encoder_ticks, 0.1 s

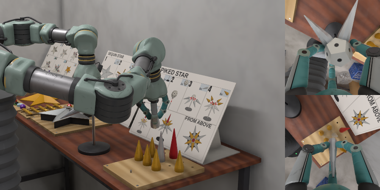R joints 63 59 -50 98 -135 106 -110, 548 -361 165, 29 18 -94, 33 -94 -8, 18, tips 0 -16 146, 16 9 146, -15 8 146. L joints 93 1 -92 78 -122 108 4, 502 -76 159, 1 0 -100, 78 -63 0, 60, tips 0 59 146, 24 -15 147, -22 -14 146. Torso joints 379. Base. Camera -465 -1342 595, 68 69 -25, 72 -70 0
2763,2723,1484,3166,507,3254,799,18,0,-16,146,16,9,146,-15,8,146,3100,2056,1005,2940,658,3273,2098,60,0,59,146,24,-15,147,-22,-14,146,379,0,0,2048

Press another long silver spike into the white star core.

2487,2792,1684,3360,572,2954,1029,19,0,10,130,-18,-9,119,21,-11,118,3109,2058,1007,2939,663,3279,2093,88,0,70,146,44,-26,146,-41,-24,146,380,0,0,2048
